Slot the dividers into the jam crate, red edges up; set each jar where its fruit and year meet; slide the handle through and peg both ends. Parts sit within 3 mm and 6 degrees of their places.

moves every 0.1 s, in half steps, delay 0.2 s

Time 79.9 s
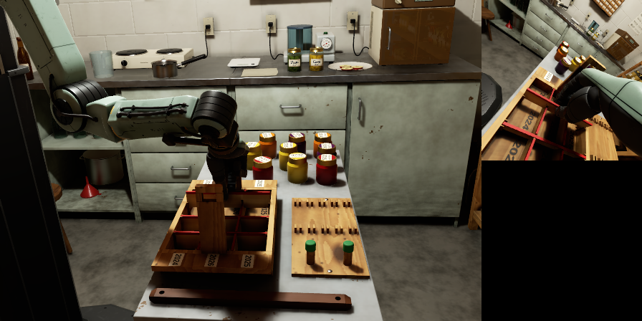C523 R487615478499600505517495598000t519548649i531564650m507566649r487552567e412563484

R499506502
R499516502
R500524500
R503526499
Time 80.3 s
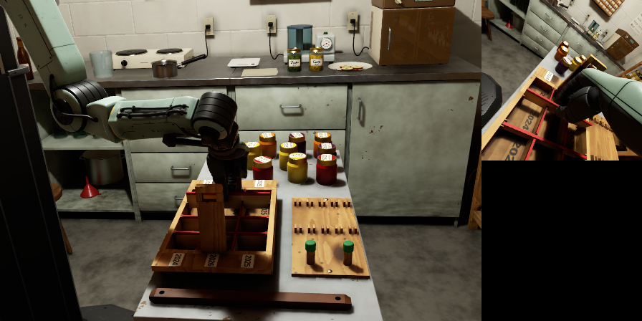C523 R487616478499600505517495598000t519548649i531564650m507566649r487552567e412563484

R500520500
R500514500t504519493i497489496m500491495
Rt501507498i499496499m500497499
Rt500499500i500501500m499500500
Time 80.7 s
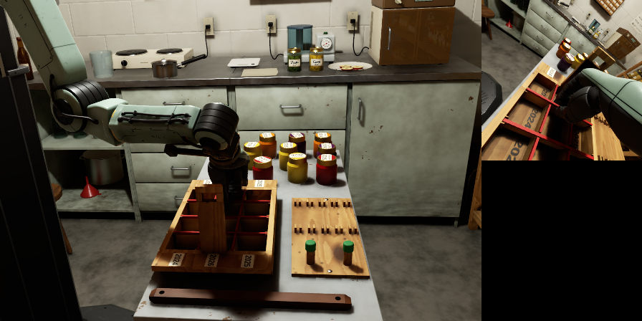C523 R487621478499600505517495598000t519548649i531564650m507566649r487552567e412563484

Rm499501500
R500502500i500501500
Rt500500499i500501500m500501500
Rt500498500i500503500m500503500
